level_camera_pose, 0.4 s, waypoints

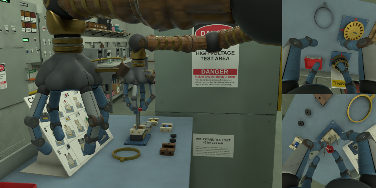R -14 280 1296, 0 100 0, -98 0 21, 29, tips 0 -23 179, 61 0 179, 1 26 180, -61 0 179. L -145 195 599, 0 100 0, 68 0 -73, 99, tips 0 59 179, 60 0 179, 0 -59 179, -59 0 179. Camera 1274, 0 17 99, 100 2 0
R497570574500600500402500521029t500500500i500500500m500500500r500500500 L464549400500600500568500427099t500500500i500500500m500500500r500500500

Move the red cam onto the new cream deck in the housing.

R497578574500600500402500522015t500505498m500492497
